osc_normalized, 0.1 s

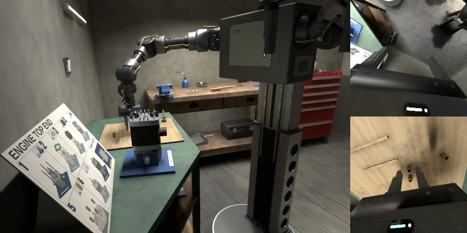R 527 -416 49, 0 0 -100, 91 -41 0, 35. L 485 407 427, 0 0 -100, 0 100 0, 110. Base. Camera 848 605 425, -48 -83 -30, -86 51 -4

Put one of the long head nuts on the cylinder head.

[0.001, -0.001, -0.029, 0.000, 0.000, 0.000, 0.37, 0.000, 0.000, 0.000, 0.000, 0.000, 0.000, -1.00, 0.000, 0.000, 0.000]
